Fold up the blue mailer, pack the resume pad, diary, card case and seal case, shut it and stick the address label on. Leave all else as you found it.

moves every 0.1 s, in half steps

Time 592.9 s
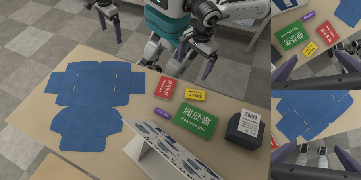C556 R452654434500600500437500578128e428604503 L545658380500600500437500578128e616600402

hold
R500494500 L500494500
R500480500e500482500 L500480500e500482500
R500464500e500464500 L500464500e500464500
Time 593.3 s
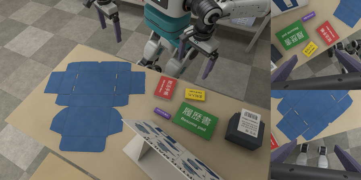C556 R452652434500600500437500578128e428603503 L545656379500600500437500578128e616599402

R500454500e500456500 L500454500e500456500
R500452500e502456499 L500452500e498456501
R500456500e502458499 L500456500e500458500
R500468500e498462501 L500468500e502462499
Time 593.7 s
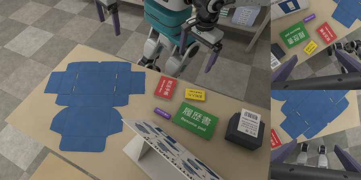C556 R452640434500600500437500578128e428593503 L545645380500600500437500578128e616589403

R500484500e496476501 L500484500e502476499
hold
hold
L500500500
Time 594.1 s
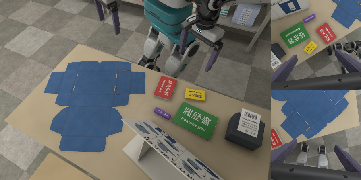C556 R452639434500600500437500578128e428590503 L545644380500600500437500578128e616586402

hold
hold
L498500499
L493500498499504502500
L488502493496508507500
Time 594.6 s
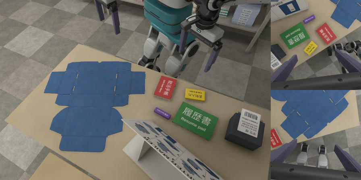C556 R452639434500600500437500578128e428590503 L545644379499600500438500579128e616586402

L478502490495512510500
L469502486493516512500
L461500482490522517500
L453498480487526520500
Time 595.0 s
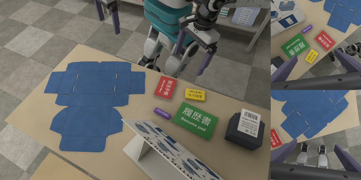C556 R452639434500600500437500578128e428590503 L537644376486599494451498587128e617591400

L442494479484530523500e501526489
L433488476481534526500
L424480476475538530500
L414472477470542532500
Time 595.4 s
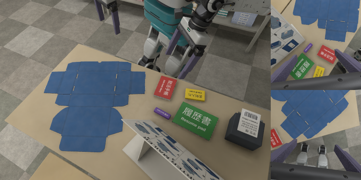C556 R452639434500600500437500578128e428590503 L524641371467593486472504596128e617598397

L405460480464546533500
L396446487461550536500e486550475
L392430494453550539500e480552473
L388414501445552541500
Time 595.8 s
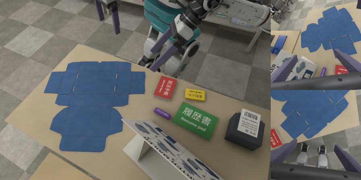C556 R452639434500600500437500578128e428590503 L499627368433571478508537593128e613609391

L386398515438552543500
R500500500 L387382527432550547500e460542470
L395382533433544549500e461532474
L413406530442532544500e472518483
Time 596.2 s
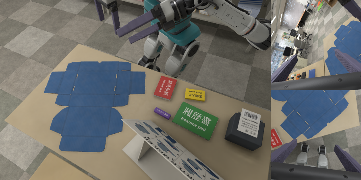C556 R452639434500600500437500578128e428590503 L475603374407532480516580558128e603619384

L431442522459520539500e485510492
L448476513472516533500e500504500
L459498508475514530500e503506503
L470504505469512528500e506504505
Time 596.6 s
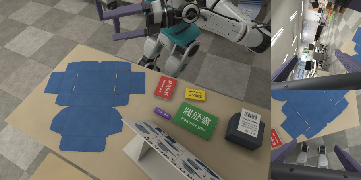C556 R452639434500600500437500578128e428590503 L464598377401505488500594535128e601621383

L479496506451510525500e505500503
L490486507435508521500e505498503
L495482512424506518500e504498501
L497488518417506514500
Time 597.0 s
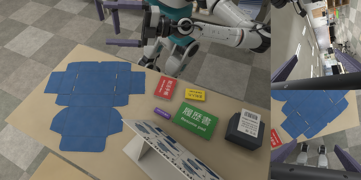C556 R452639434500600500437500578128e428590503 L461596380401485497486598485128e602621384

L499496525412506511500
L501510533411508509500
L501528539412510505500
L500548544409512502500
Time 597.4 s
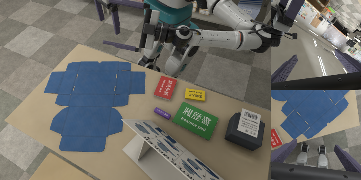C556 R452639434500600500437500578128e428590503 L461599388403483515477564427128e602620384

L496568543404514501500
L485578534399512503500
L471568521398508509500e466508483
L459546516404506515500e456502479
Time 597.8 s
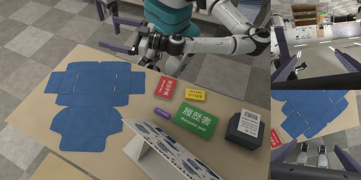C556 R452639434500600500437500578128e428590503 L457614394405496531470495405128e597622381

L455526526408508521500e450500479
L461524545404518520500e448492480
L478530559401530517500e453480482
L497542559405538509500e461474486
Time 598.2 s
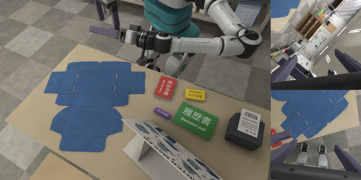C556 R452639434500600500437500578128e428590503 L450620403410507543463435433128e586621377

L511554551411540503500e468466489
L520562540416542497500e467462493
L529568529424546489500e465460494
L538570516434544480500e461458495
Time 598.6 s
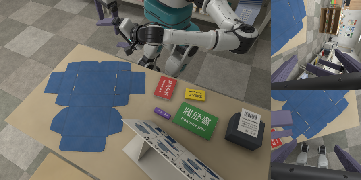C556 R452640434500600500437500578128e428590503 L455635412431546555449414508128e578613375

L544564502444538473500e462462497
L547556488452530470500e462464499
L548548478456524469500e467462501
L549536467459520468500e470462503
